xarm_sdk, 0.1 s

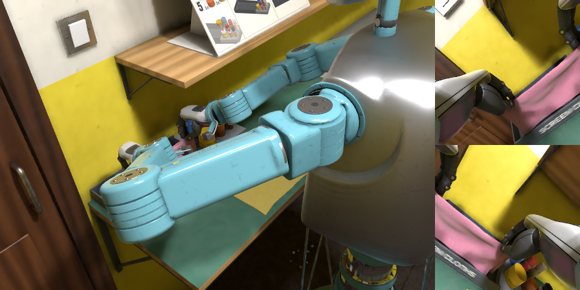R 525 120 140, 36 5 -93, 93 -1 36, 0, tips 16 44 122, 20 59 125, 4 59 125. L 528 311 141, 36 -6 -93, -93 2 -36, 0, tips 15 -44 122, 23 -55 125, 5 -54 123. Base. Camera -217 738 813, 57 -57 -60, -75 -66 -9
right.set_servo_cartesian([524.5, 119.5, 140.4, 159.0, -3.1, 90.4])
right.set_gripper_position(0)
right.move_thumb(16.1, 43.7, 122.3)
right.move_index(20.3, 58.7, 124.9)
right.move_middle(4.4, 58.7, 124.6)
left.set_servo_cartesian([528.3, 310.7, 141.1, -159.1, -2.8, -92.0])
left.set_gripper_position(0)
left.move_thumb(15.1, -43.8, 122.3)
left.move_index(22.5, -54.8, 124.9)
left.move_middle(4.5, -54.3, 123.0)
base.move(0.0, 0.0, 0.0)

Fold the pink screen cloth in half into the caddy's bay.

right.set_servo_cartesian([508.7, 119.8, 161.1, 155.8, -2.8, 90.5])
right.move_thumb(17.3, 60.2, 115.1)
right.move_index(19.9, 45.4, 119.8)
right.move_middle(4.6, 52.9, 122.1)
left.set_servo_cartesian([512.4, 311.1, 161.3, -155.9, -2.5, -92.1])
left.move_thumb(17.2, -60.8, 114.6)
left.move_index(19.8, -41.7, 119.5)
left.move_middle(4.9, -52.2, 122.2)
base.move(-0.1, 0.1, 0.0)
